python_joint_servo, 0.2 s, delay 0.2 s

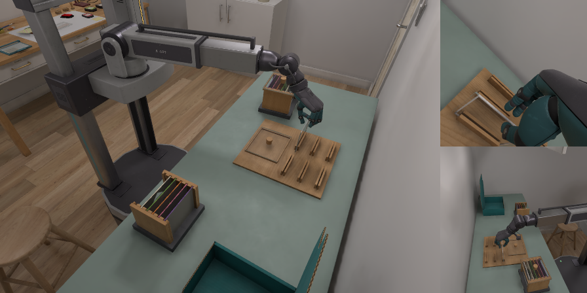R joints -9 91 194 -13 -56 10, 826 99 117, 0 -11 -99, 100 0 0, 16, tips 14 32 122, 24 62 123, 6 63 122, -8 32 78, -18 32 70. Torso joints 624. Base. Camera 946 -758 747, -37 63 -69, 87 50 0
arm.servo_j([-0.158, 1.592, 0.194, -0.221, -0.974, 0.182])
arm.gripper.move(0.016)
arm.move_thumb(0.014, 0.032, 0.122)
arm.move_index(0.024, 0.062, 0.123)
arm.move_middle(0.006, 0.063, 0.122)
arm.move_ring(-0.008, 0.032, 0.078)
arm.move_little(-0.018, 0.032, 0.070)
torso.move(0.624)
base.move(0.000, 0.000, 0.000)

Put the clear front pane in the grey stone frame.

arm.servo_j([-0.156, 1.578, 0.191, -0.221, -0.952, 0.186])
arm.gripper.move(0.007)
arm.move_thumb(0.015, 0.037, 0.122)
arm.move_index(0.024, 0.058, 0.122)
arm.move_middle(0.006, 0.059, 0.123)
arm.move_ring(-0.009, 0.031, 0.078)
arm.move_little(-0.018, 0.032, 0.071)
